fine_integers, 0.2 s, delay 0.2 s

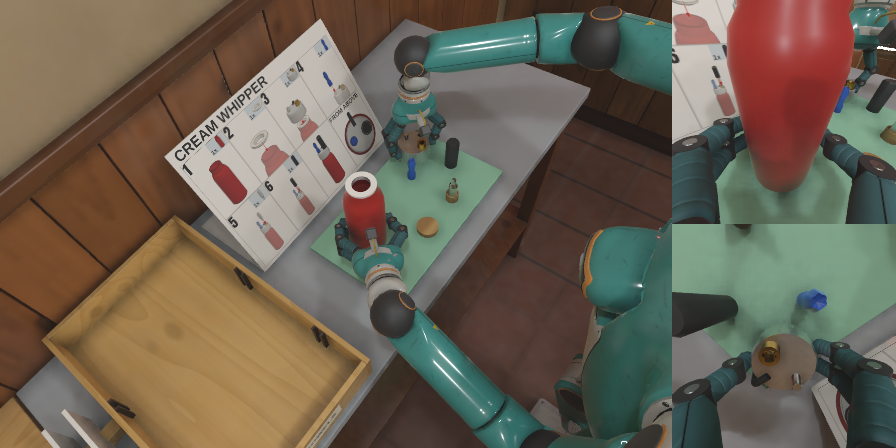R 603 -193 41, 0 0 -100, 58 82 0, 63, tips 0 -41 145, 12 39 147, -12 39 146. L 551 38 66, 72 -61 -33, -65 -76 0, 69, tips 0 43 145, 12 -43 147, -12 -44 147. Base. Camera 187 417 892, 42 -35 -84, -77 -63 -12
60306,-19273,4127,-9542,-29920,15,6266,0,-4112,14539,1152,3857,14674,-1151,3871,14620,55131,3757,6611,21388,-7881,15132,6898,0,4277,14544,1151,-4280,14654,-1151,-4381,14650,0,0,0

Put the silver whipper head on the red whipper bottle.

60335,-17858,11201,-8882,-30125,0,4615,0,-2567,14345,1152,2627,14462,-1151,2719,14523,55098,3798,6627,21389,-7881,15131,5457,0,1106,13759,1151,-1712,14175,-1151,-1810,14264,5,-10,1
